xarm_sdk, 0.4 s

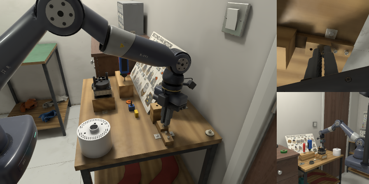R 643 6 55, -12 -6 -99, 47 -88 0, 8. Base. Camera 435 -463 468, 20 85 -50, 97 -23 -1
arm.set_servo_cartesian([643.4, 6.2, 55.5, -179.8, 7.6, 28.3])
arm.set_gripper_position(61)
base.move(0.0, 0.0, 0.0)

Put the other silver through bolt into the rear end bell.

arm.set_servo_cartesian([642.7, 6.7, 75.2, -179.8, 7.5, 28.3])
arm.set_gripper_position(0)
base.move(0.0, 0.2, 0.0)
